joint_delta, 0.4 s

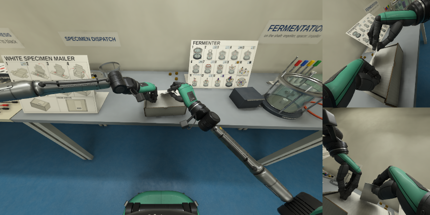R joints 16 33 -30 114 -35 -7 78, 552 -46 965, 70 56 -45, 47 13 88, 0, tips 15 40 124, 22 51 126, 4 53 124, -13 45 121, -28 49 110. L joints 99 46 -106 103 70 -29 23, 549 44 904, 13 -14 -98, -68 71 -19, 0, tips 15 -47 122, 22 -54 126, 4 -49 124, -13 -51 122, -27 -53 109. Torso joints 244. Base. Head 0 40. Camera 138 0 1295, 68 0 -73, 0 -100 0

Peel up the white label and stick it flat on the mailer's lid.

R509491503496505502503500t500507498i498493497m499498499r500500500l500500500 L497499498496501501498500t501491497i499508497m500503499l500499500
